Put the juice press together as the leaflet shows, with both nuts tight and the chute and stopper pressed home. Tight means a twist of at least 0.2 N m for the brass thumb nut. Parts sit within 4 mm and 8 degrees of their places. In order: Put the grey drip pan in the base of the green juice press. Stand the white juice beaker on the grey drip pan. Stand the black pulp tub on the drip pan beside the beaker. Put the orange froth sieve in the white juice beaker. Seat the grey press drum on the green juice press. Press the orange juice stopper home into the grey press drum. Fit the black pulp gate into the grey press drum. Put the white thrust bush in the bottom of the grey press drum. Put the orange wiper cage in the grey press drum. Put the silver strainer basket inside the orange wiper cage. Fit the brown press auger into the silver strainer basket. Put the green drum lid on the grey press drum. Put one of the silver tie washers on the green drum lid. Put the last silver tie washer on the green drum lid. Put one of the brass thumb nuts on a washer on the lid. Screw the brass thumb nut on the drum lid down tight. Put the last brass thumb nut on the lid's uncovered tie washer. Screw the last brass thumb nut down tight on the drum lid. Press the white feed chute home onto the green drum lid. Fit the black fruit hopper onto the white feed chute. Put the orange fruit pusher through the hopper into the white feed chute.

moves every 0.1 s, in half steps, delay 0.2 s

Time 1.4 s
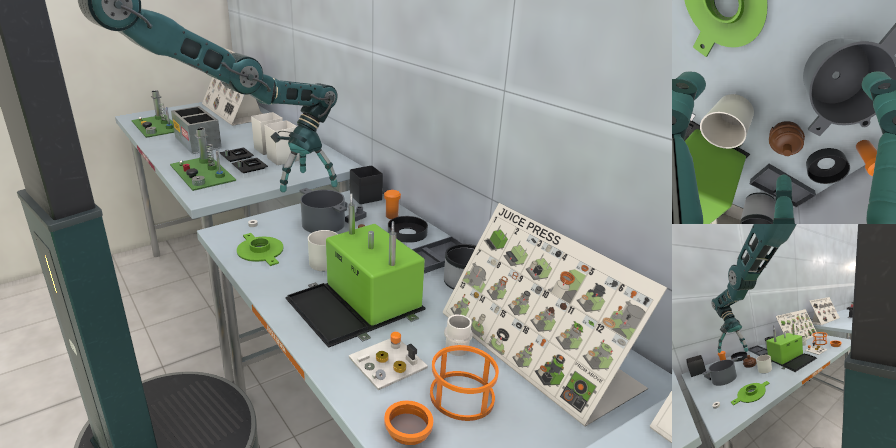C528 R470665634500600500575500567148t500416653i573542653m427542653e434583609

hold
R501498508500504496500t500506500i495497500m505497500
R502496522501512492500t500512500i490494500m510494500
R501492546501524484500t500511500i490494500m510494500
R501484570502538474500t500509500i491495500m509495500
R490478585504548472500t500506500i491495500m509495500
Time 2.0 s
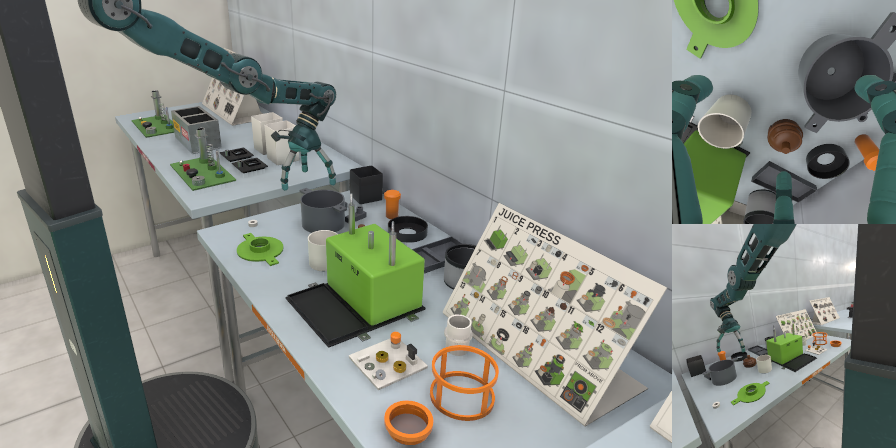C528 R471664639507600500581495559131t500426653i564537653m436537653e433583611

R481474591508554475500t500505500i491495500m509495500
R466472584509556481500t500505500i491495500m509495500
R452468577509556487500t500507500i491495500m509495500
R435466563510556495500t500508500i491495500m510495500
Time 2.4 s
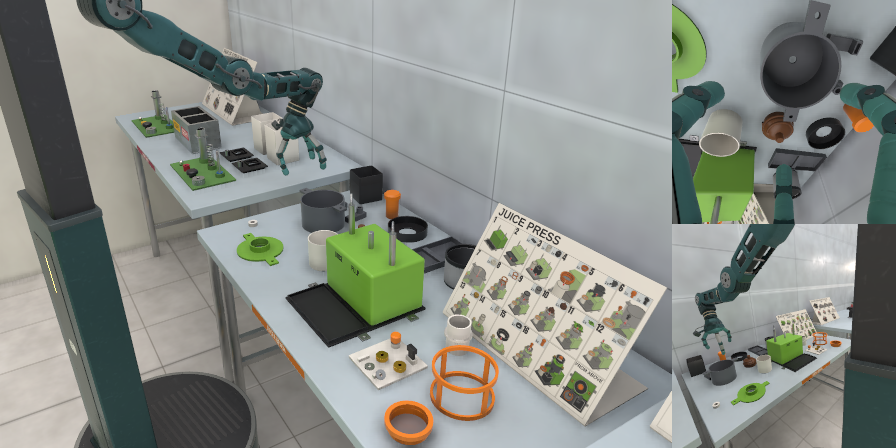C528 R467659658525597498594476524111t500433653i554531653m446531653e425586616

R416464546514556503500t500508500i490494500m510494500
R400462529515556509500t500508500i490494500m510494500
R391460516517558515500t500508500i490494500m510494500
R391462510515560517500t500508500i490494500m510494500
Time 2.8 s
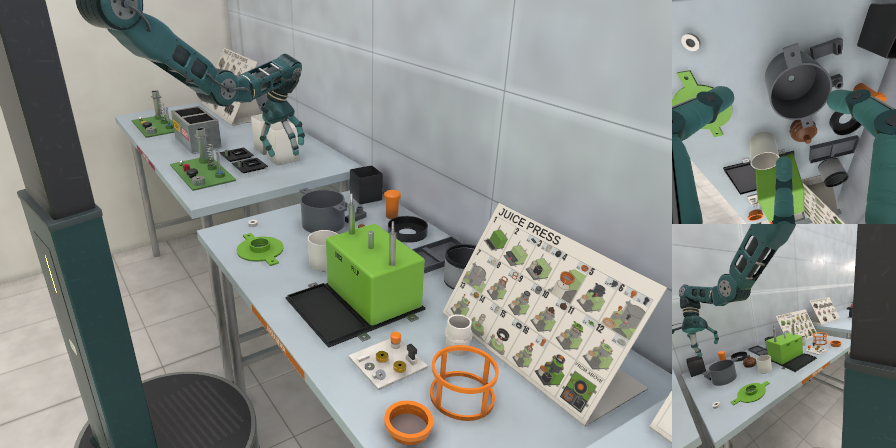C528 R450651669523597496595477481087t500443653i543525653m458525653e414596615

R395462508513558517500t500508500i489494500m511494500
R413468506509548515500t500511500i489494500m511494500
R442478504505534512500t500512500i494496500m506496500
R470490502501520508500t500512500i495497500m505497500
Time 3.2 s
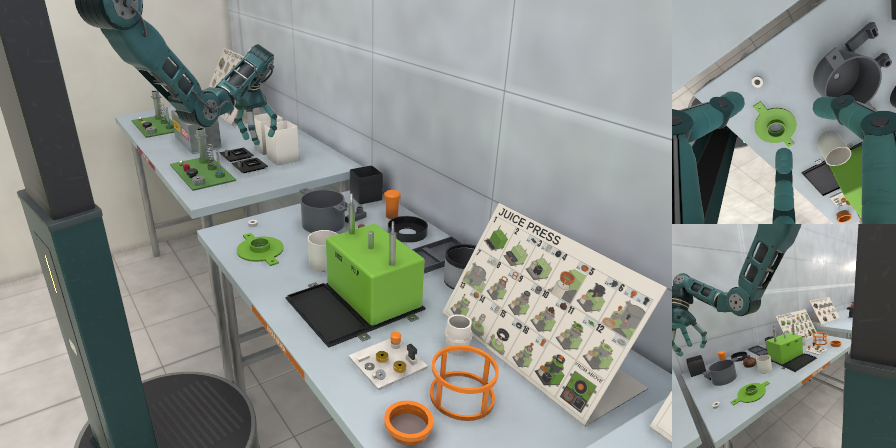C528 R427643671511599499581491442062t500454653i531518653m470518653e403605608

R490496501t500513500i496498500m503498500
R500500500500502500500t500504499i493496498m507496498
Rt500513495i482490492m518490492
Rt500504500i500500499m501500500
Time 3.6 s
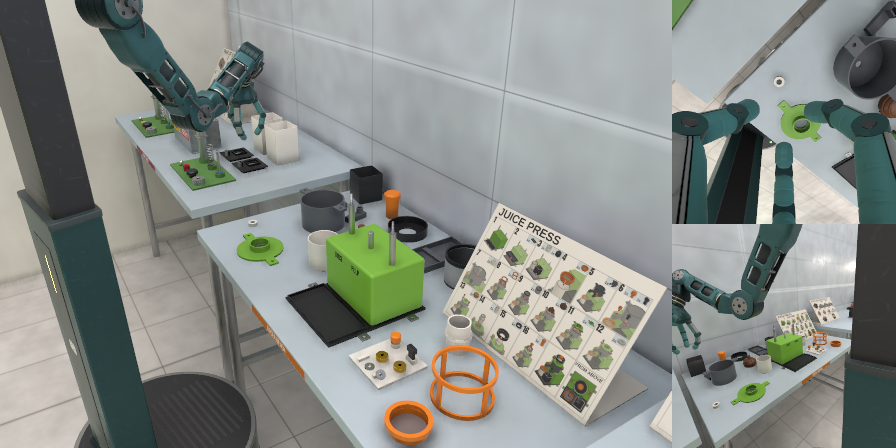C528 R423641671507600499576494435043t500468653i525514653m475514653e401606608

Rt500508498i494497498m506497498
Rt500498502i509505504m491505504
R500500500 B500500496
B500500489
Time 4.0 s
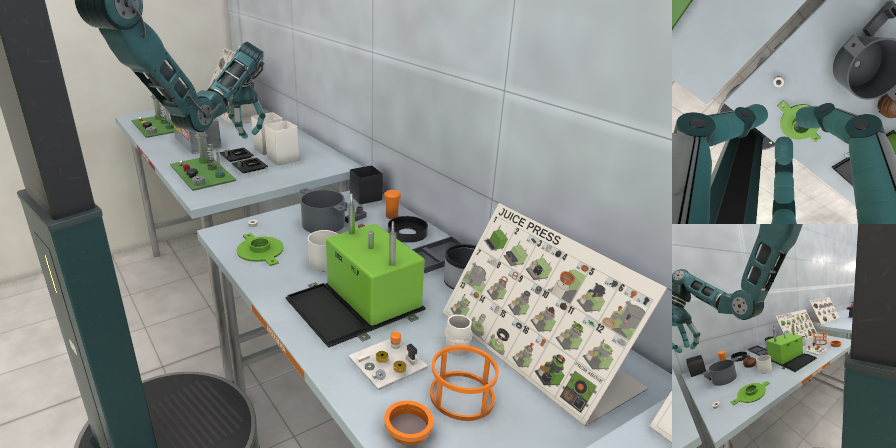C528 R423641671507600499576494435028t500475651i518510650m482510650e401606607

B500500482
B500500475
B500500468
R502500498 B500500461
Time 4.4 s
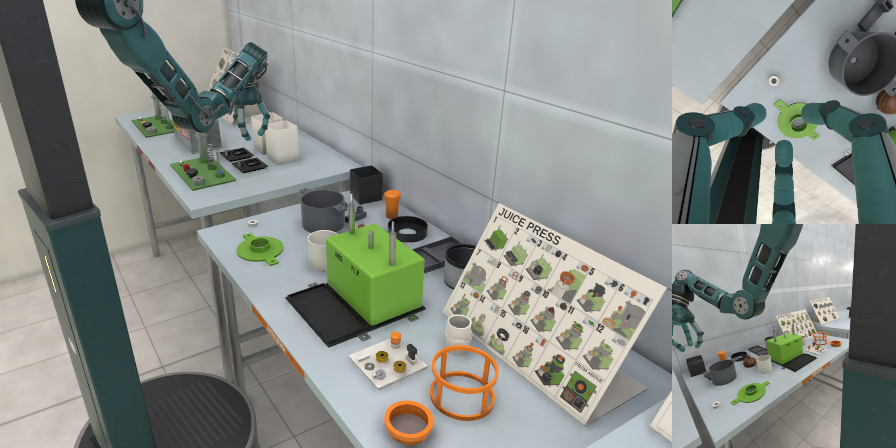C528 R429641668507600498572494431039t500472652i524514652m476514653e404606606

B500500456
B500500450
B500500444
B500500439
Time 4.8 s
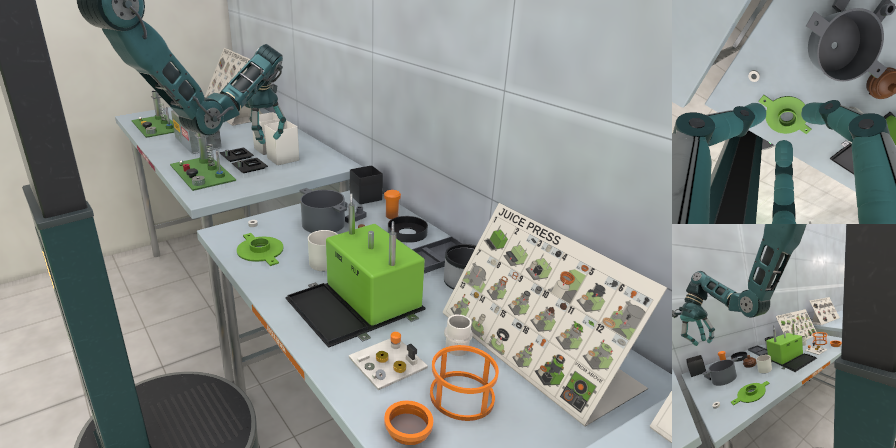C528 R443641658507600497563494422039t500472652i524514652m476514653e410606600

B500500435
B500500430
R501500498 B500500426
B500500423
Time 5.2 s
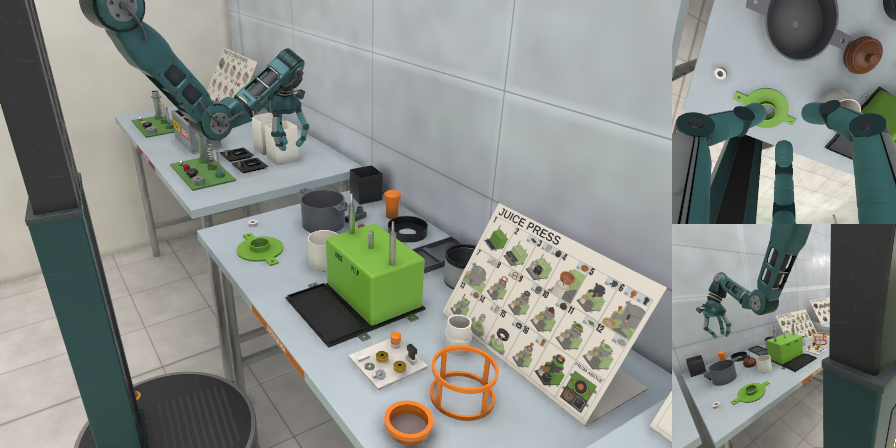C528 R462641640506600496546494412039t500472652i524514652m476514653e418606589

B500500421
B500500419
B500500417
B500500415
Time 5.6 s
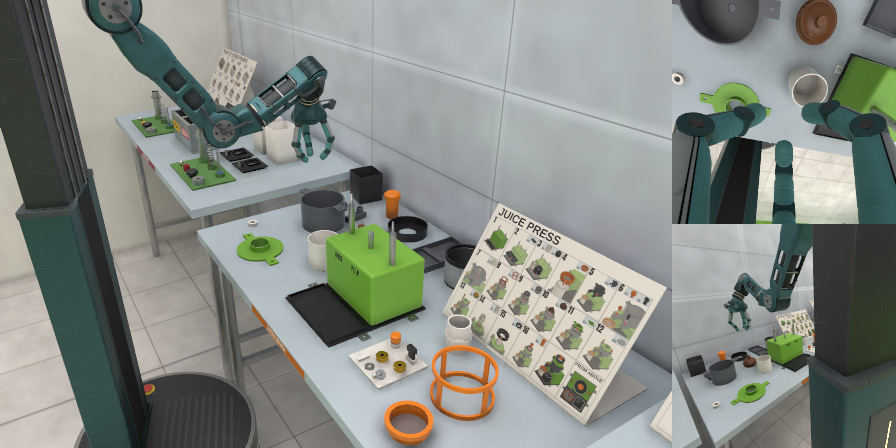C528 R480641614505600495524494403039t500472652i524514652m476514653e425606575

B500500415
B500500416
B500500417
B500500418
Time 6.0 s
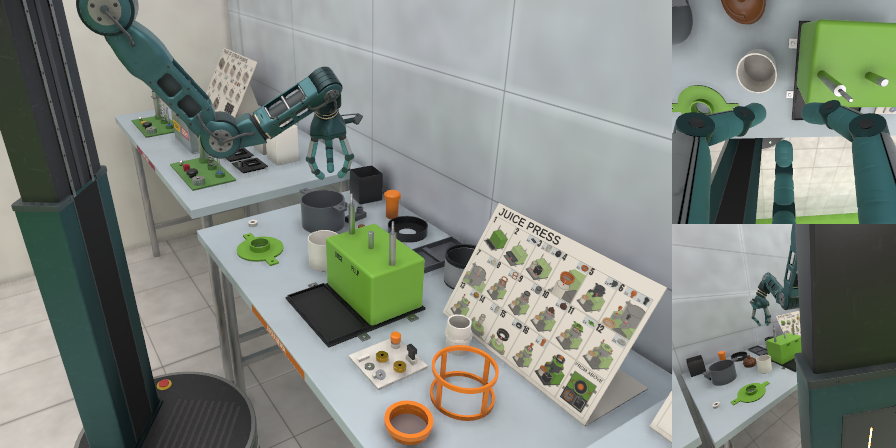C528 R492641582504600494499494400039t500472652i524514652m476514653e428606558

B500500420
B500500423
B500500426
B500500430
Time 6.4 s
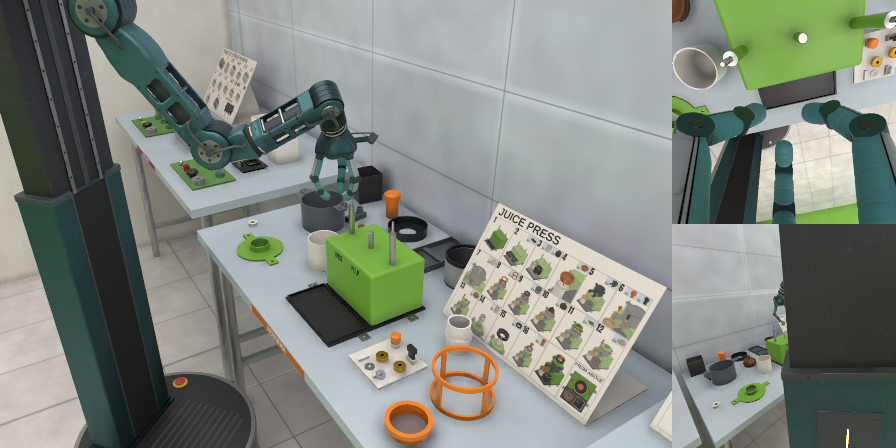C528 R495641550502600493475494403039t500472652i524514652m476514653e428606542

B500500433
B500500439
B500500444
R501500503 B500500450
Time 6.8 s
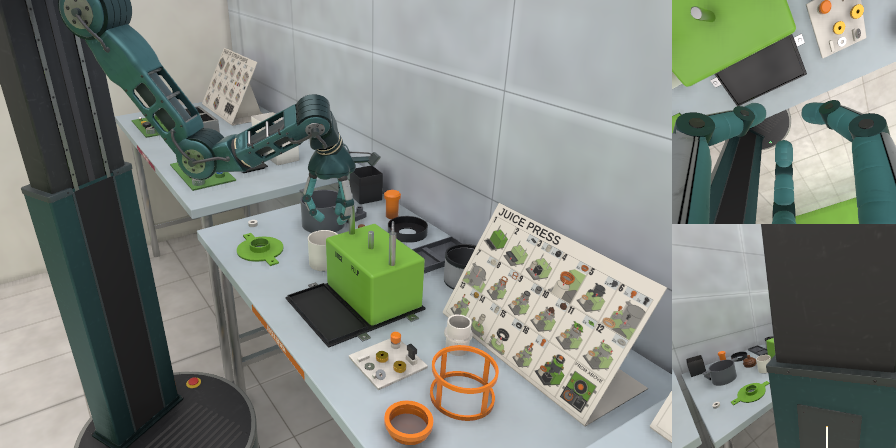C528 R491641523501600493456494411039t500472652i524514652m476514653e424606529

B500500455
B500500461
B500500468
B500500475
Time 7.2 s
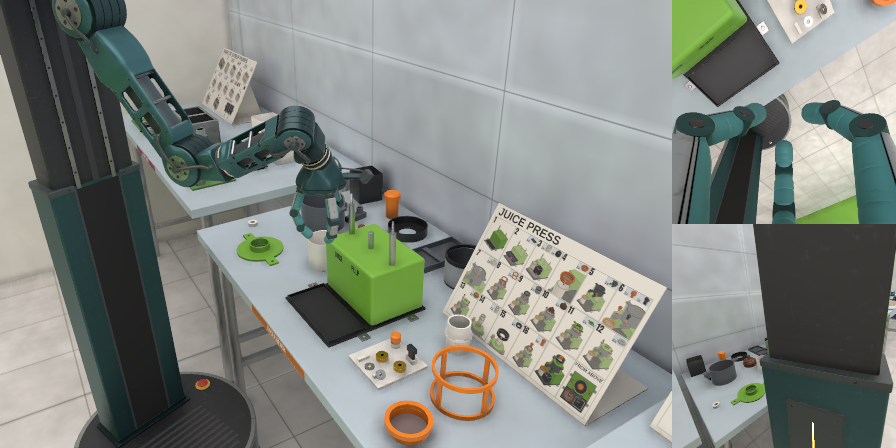C528 R486641506500600493444494418039t500472652i524514652m476514653e420606521

B500500482
R500500502 B500500489
hold
R502500502 B504500505
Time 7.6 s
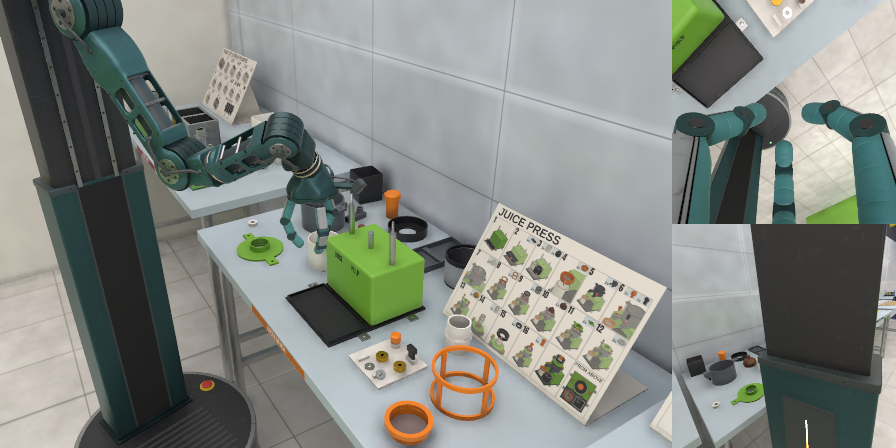C528 R483641499499600493439494421039t500472652i524514652m476514653e418606518

B511500515
B519500527
R504502499 B526501537
B532501547
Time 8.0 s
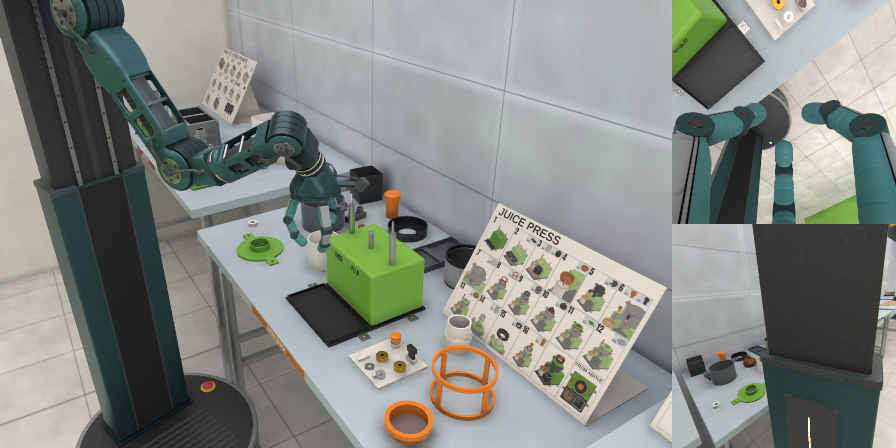C528 R487641501500600492442494419039t500472652i524514652m476514653e422606517

B539502555
B544503563
B549503569
R504502501 B552503572
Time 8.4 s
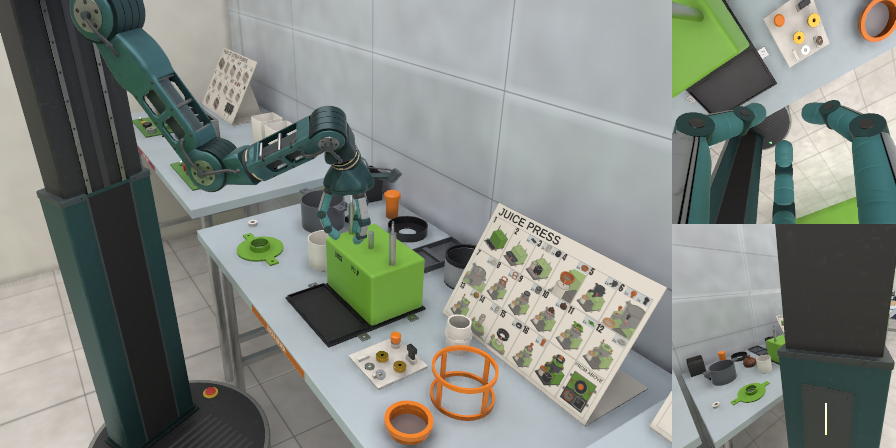C528 R507641512501600493456494410039t500472652i524514652m476514653e440606517

B555504576
B556504579
B556504578
B555504577
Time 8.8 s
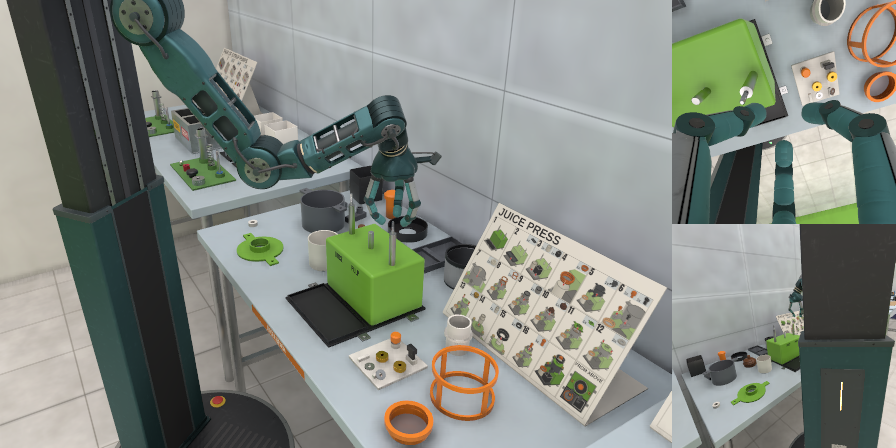C528 R531641531502600493478494403039t500472652i524514652m476514653e465606521

B554504575
B551504570
B547503565
B542503558
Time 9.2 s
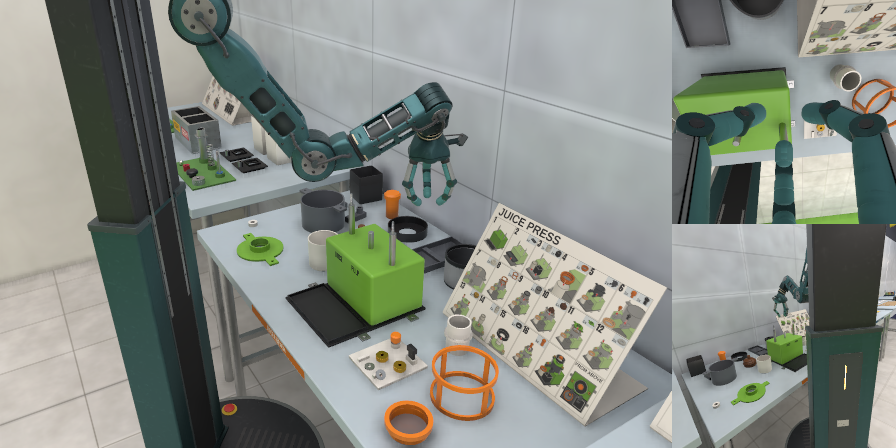C528 R551641555504600494501494400039t500472652i524514652m476514653e488606530

B536502550
B530502541
B523501531
R496498498 B515501520
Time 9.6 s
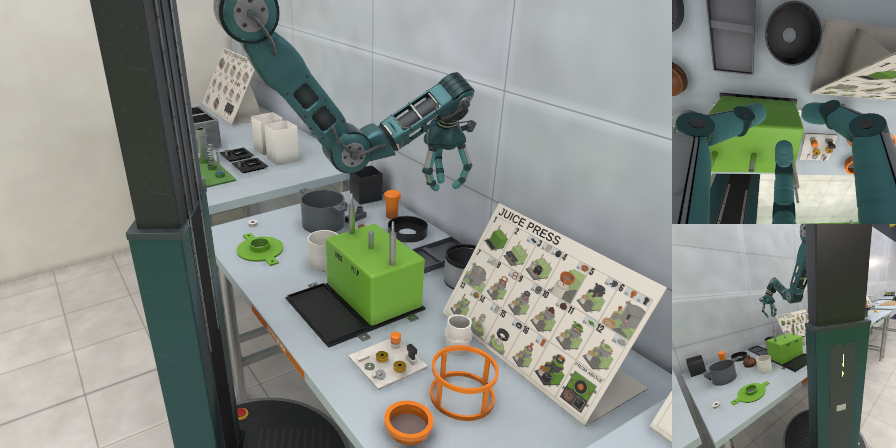C528 R560641575505600494516493402039t500472652i524514652m476514653e502606540

B508501510
R497498495
hold
R497498499
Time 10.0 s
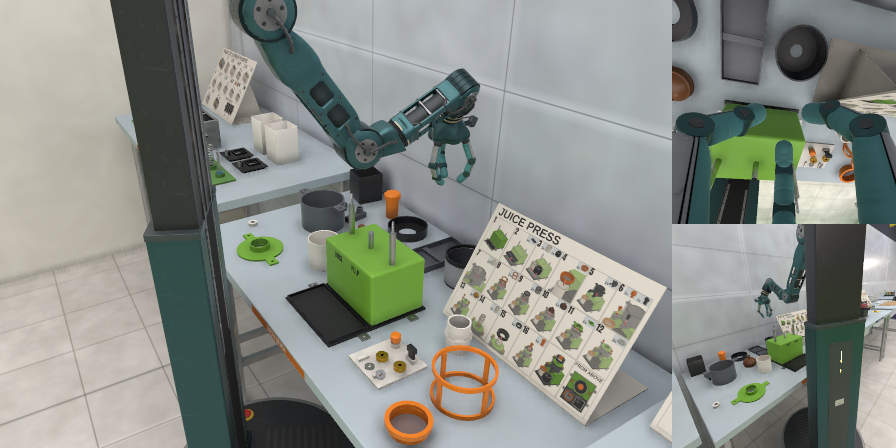C528 R563641579505600494520493402039t500472652i524514652m476514653e506606542

hold
hold
hold
hold
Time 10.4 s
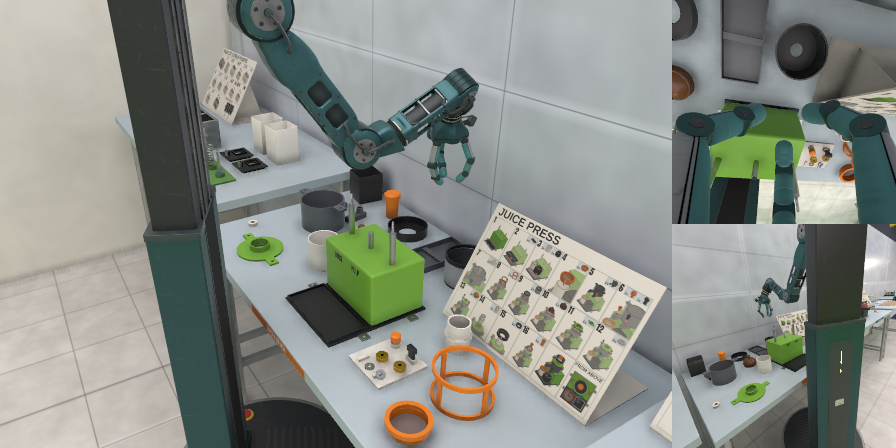C528 R562641579505600494520494402039t500472652i524514652m476514653e506606542

hold
B500500500
R500510500e500510500
R500524500e500524500
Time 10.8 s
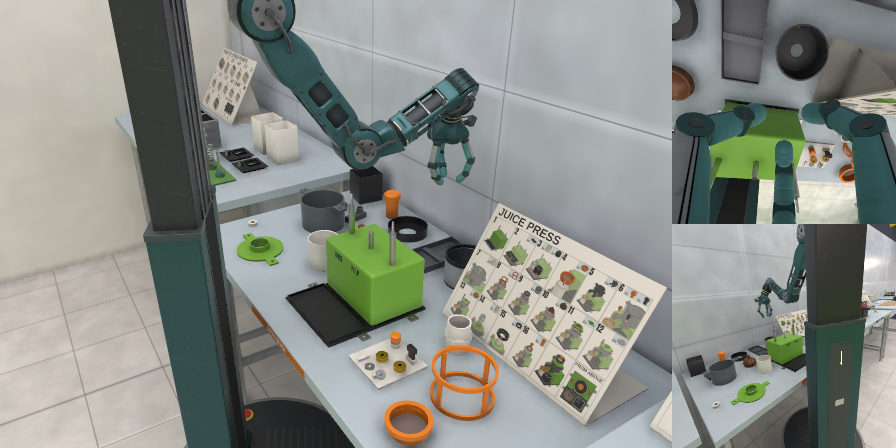C528 R562641579505600494520494402039t500472652i524514652m476514653e506606542

R500538500e500536500
R500550500e497542499
R500550500e497544499
R500544500e500542500
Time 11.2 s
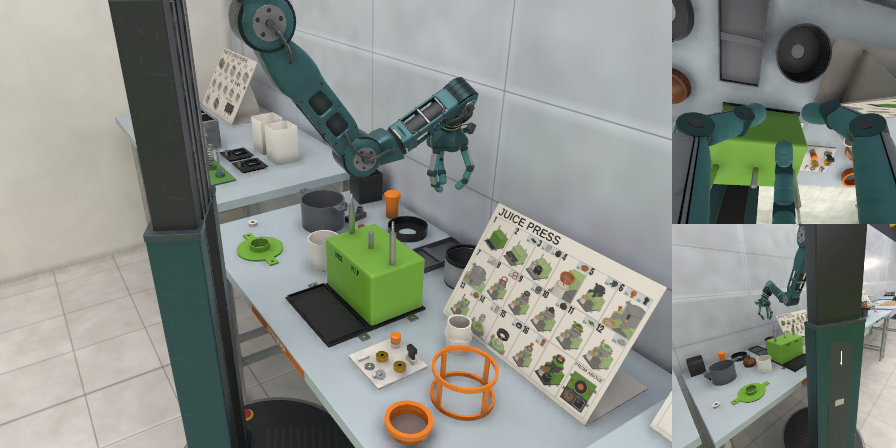C528 R562649579505600494520494402039t500472652i524514652m476514653e505613542

R500540500e500542500
R500540500e500542500
R500542500e500542500
R500542500e500542500
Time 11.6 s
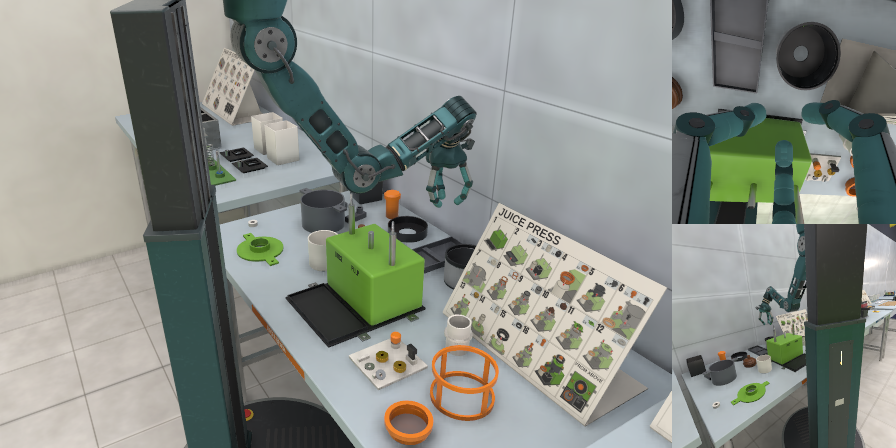C528 R562659579505600494520494402039t500472652i524514652m476514653e505623542

R500540500e500542500
R500530500e503540501
R500516500e504526502
hold
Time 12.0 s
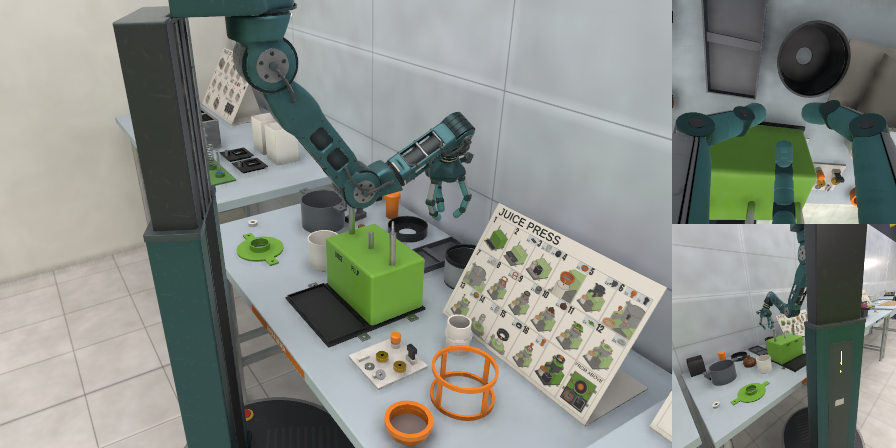C528 R562667579505600495520494402039t500472652i524514652m476514653e506632542

hold
hold
hold
R501500504
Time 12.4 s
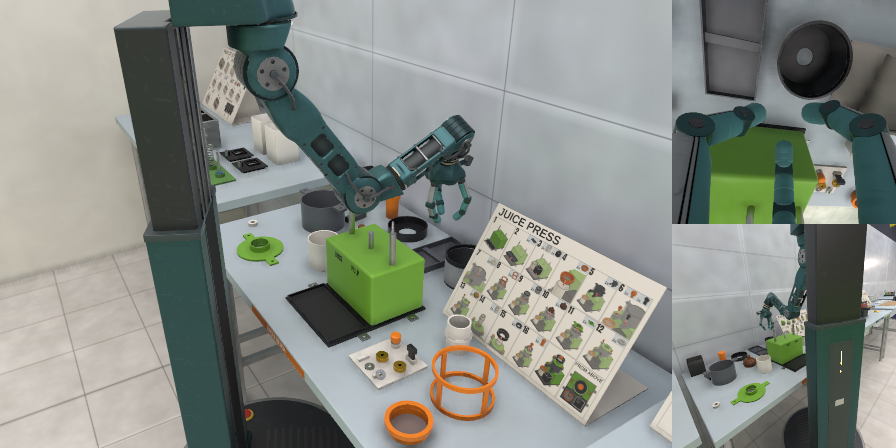C528 R562668579505600494520494402039t500472652i524514652m476514653e506633542

R502500513501502502500
R505514533503508501500
R508534552504512502500
R507552569505514504500
R506564578507516503500
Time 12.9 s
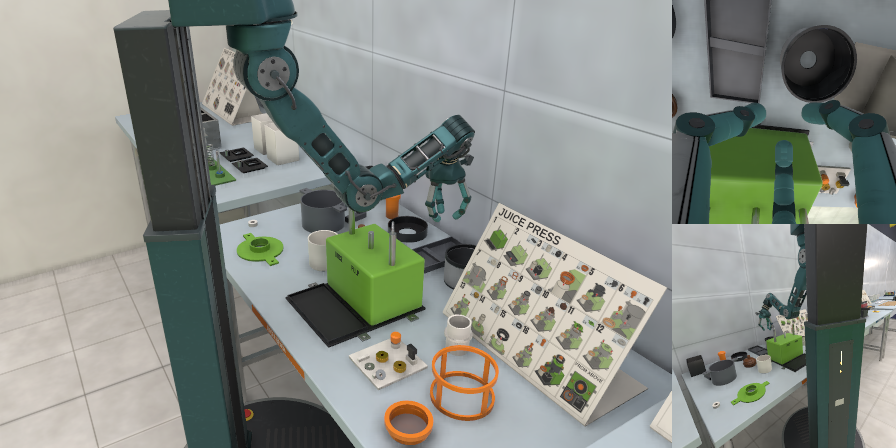C528 R563670584504600495516495401039t500472652i524514652m476514653e506632545

R504570574507516503500
R501568564506514501500
R499568542503508501500
R500568522503504501500
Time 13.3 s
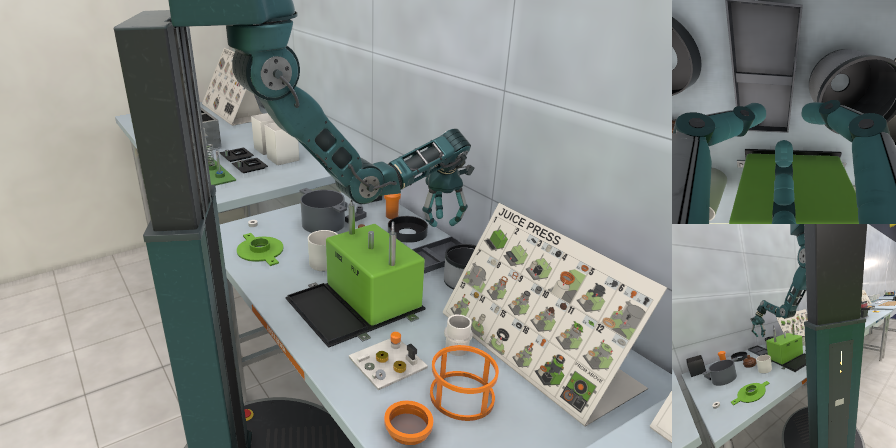C528 R564684600500600499505499400039t500472652i524514652m476514653e508629551

R501564509
R501558502
R500546500
R499530498
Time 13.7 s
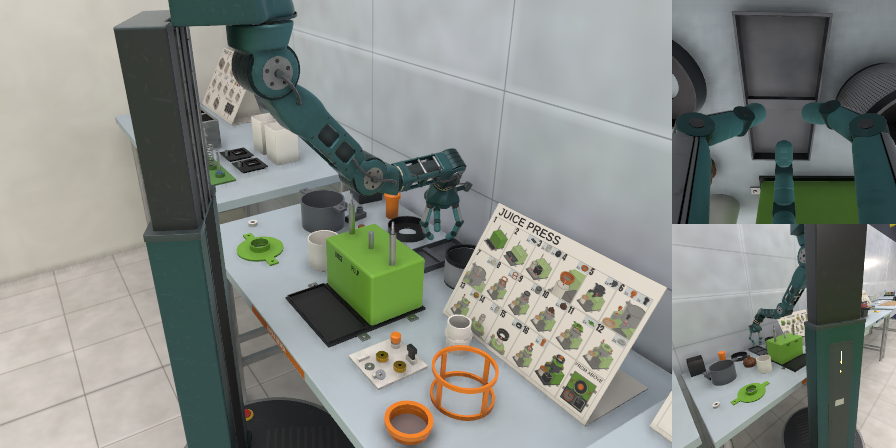C528 R564698605499600499502499400039t500472652i524514652m476514653e510626554

R500512500
hold
R500500500
hold
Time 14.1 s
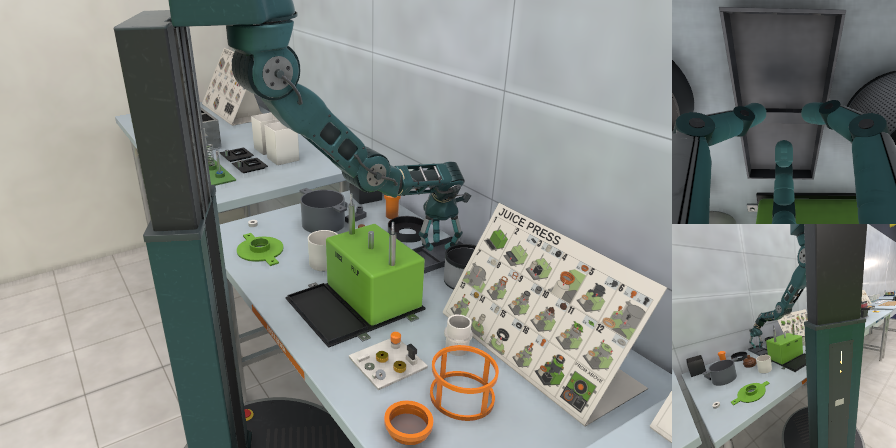C528 R564703605500600500502500400039t500472652i524514652m476514653e511625554

R500502500
R499508498500502500500
R497514499
R496526498501502497500
R499532498501502497500
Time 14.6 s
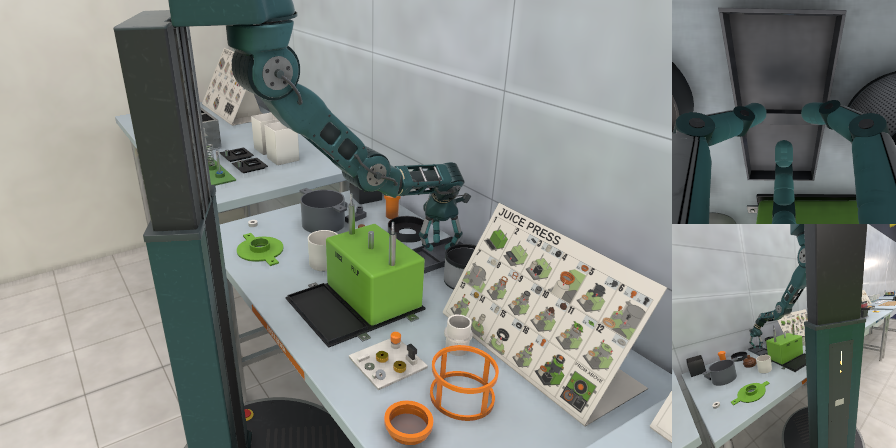C528 R564705604500600500501500400039t500472652i524514652m476514653e511625554

R499530498
R500518500
R500508500
hold
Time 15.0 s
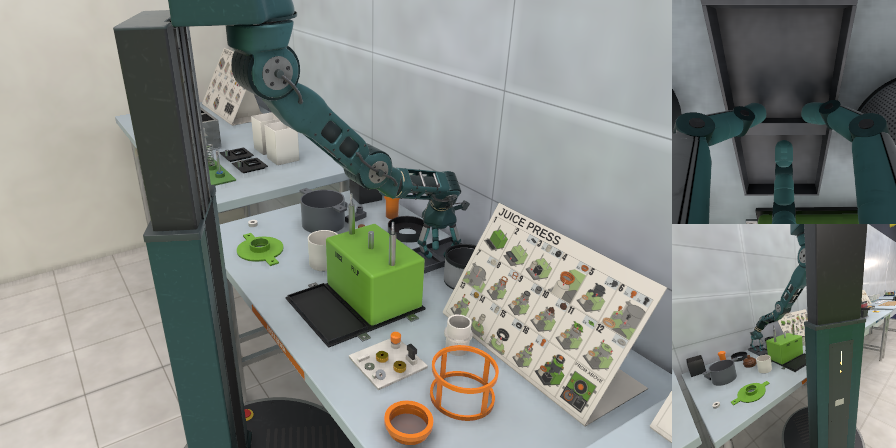C528 R563711604501600500500500400039t500472652i524514652m476514653e513623556

hold
Rt500502500i498499500m503499500
Rt500508500i493496500m507496500
Rt500511500i490494500m511494500
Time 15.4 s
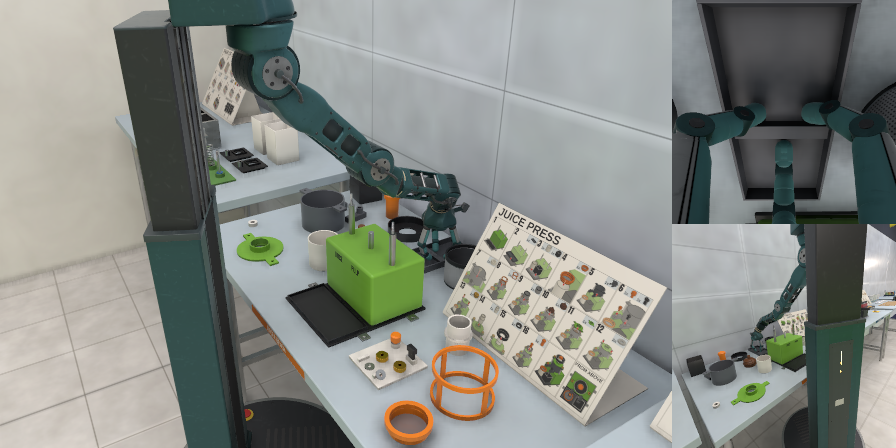C528 R563711604501600500500500400039t500472652i524514652m476514653e513623556

Rt500511500i489494500m511494500
Rt500501499i497498498m504498498
Rt500508495i488493492m514492491
Rt500517489i477486482m525486481
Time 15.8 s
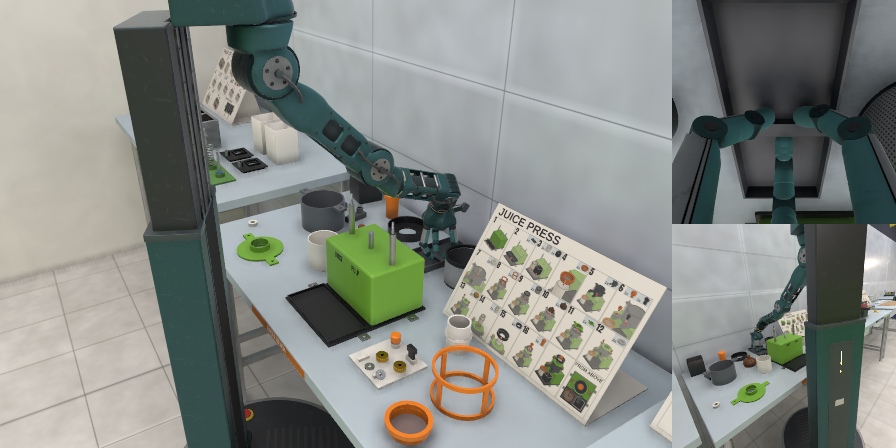C528 R563711604501600500500500400022t500481653i516509653m483510654e513623556

Rt500523486i471483477m531482476
Rm531482476
Rt500512492i478487482
Ri480489484
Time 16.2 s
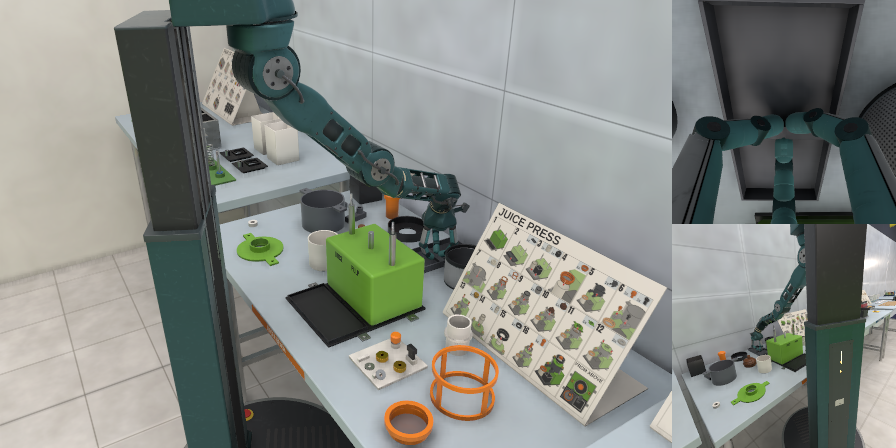C528 R563711604501600500500500400009t500493645i508504647m481511652e513623556

hold
hold
R500494500
R501482502
R501460502
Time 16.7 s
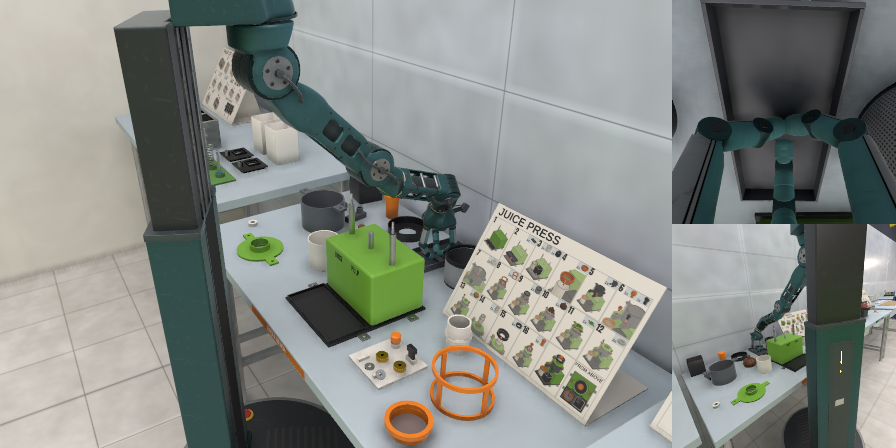C528 R563711604501600500500500400009t500493645i508504647m481511652e513623555

R500440500
R499422498
R499410496500502500500
R503404486500506500500
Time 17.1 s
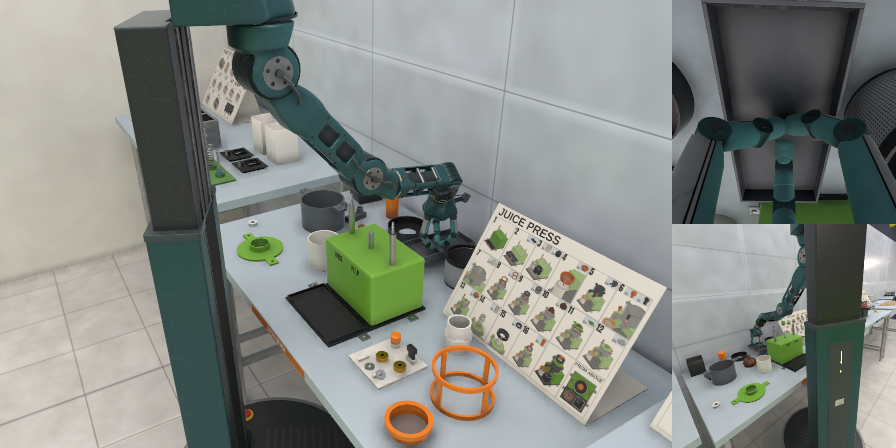C528 R563699604501600500501500400009t500493645i508504647m481511652e508628552

R504400473499512503500
R507396457499520503500
R510392446498526501500
R508390440498528501500
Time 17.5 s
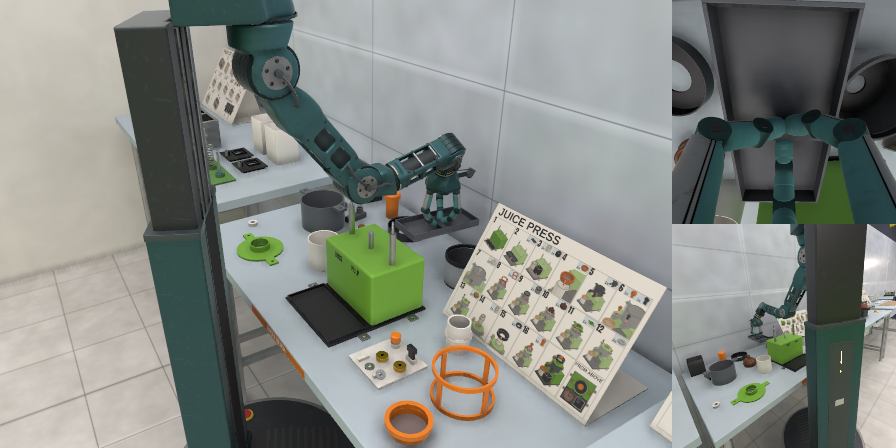C528 R564677599501600501492501400009t500493645i508504647m481511652e505631549

R507390438498528501500
R509390437500530500500
R509394437500532500500
R510410431498534501500
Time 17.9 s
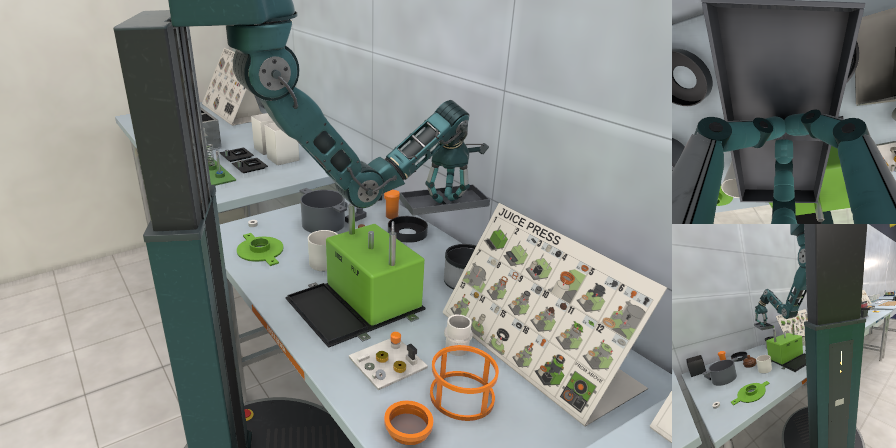C528 R565654585501600501470501404009t500493645i508504647m481511652e508630545

R508432428498536501500t500509494
R507462438498532501500
R505484456499524503500
R502496477
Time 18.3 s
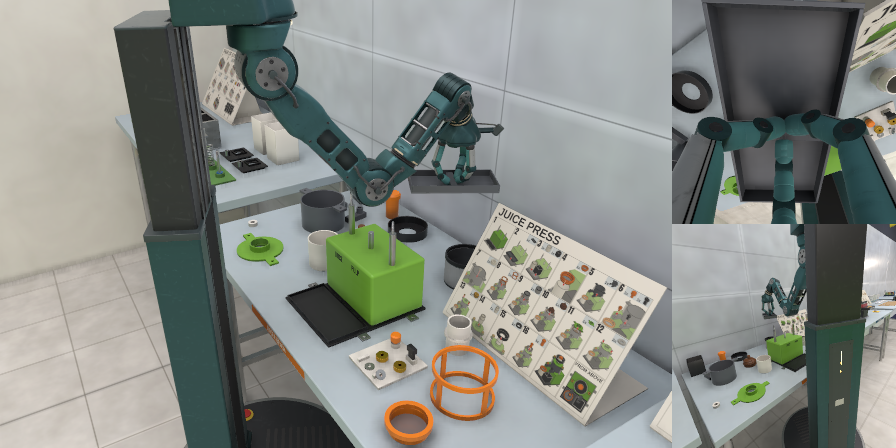C528 R567639571501600500447501415009t500493645i508504647m481511652e513628541

hold
R500500500499500498500
hold
hold
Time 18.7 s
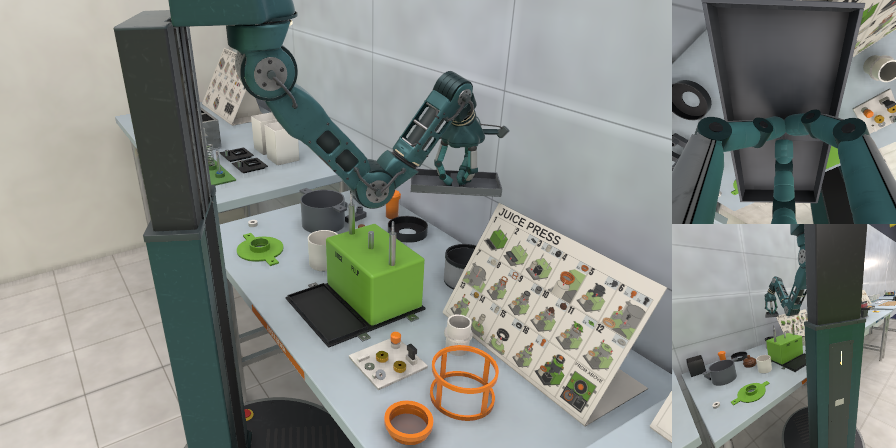C528 R567639568500600500443500418009t500493645i508504647m481511652e513628540

hold
B498500495
B496500486
R500498500 B493500475
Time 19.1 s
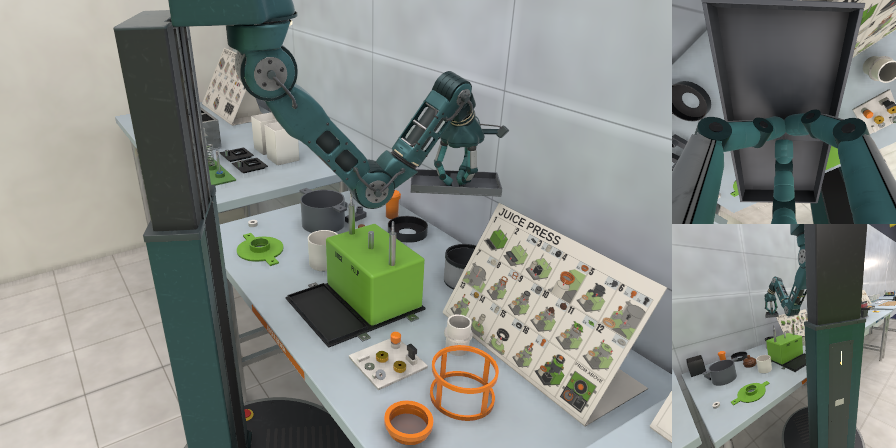C528 R567639567501600500443500418009t500493645i508504647m481511652e513629540

B490500465
R498498497 B486501455
R498498497 B484501447
B482501441
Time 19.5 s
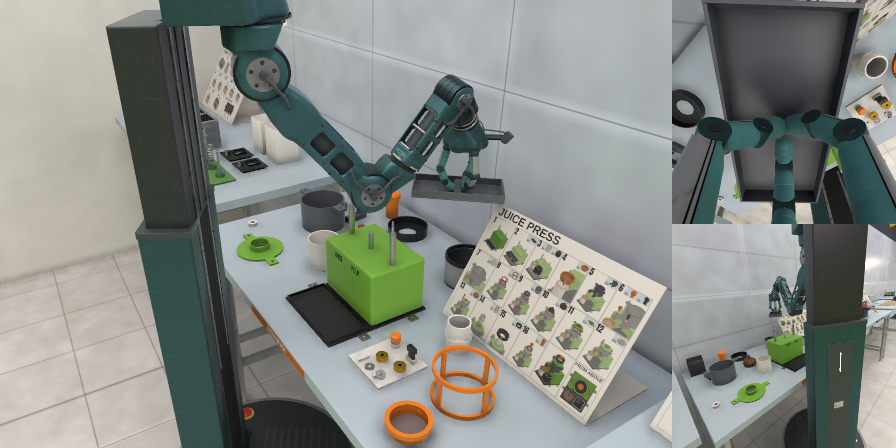C528 R567639554501600500435500424009t500493645i508504647m481511652e510628532

R499498499 B480501435
B478501429
B477502424
B477502421
